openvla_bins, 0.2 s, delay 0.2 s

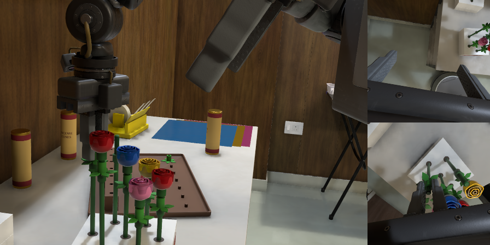R -145 46 759, -6 97 24, 59 -16 79, 13. L 32 -49 384, -53 78 33, 26 -22 94, 110. Base. Camera 451, 6 -97 -24

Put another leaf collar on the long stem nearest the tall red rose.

128 128 128 128 128 128 55 128 128 128 128 128 128 255 128 128 128
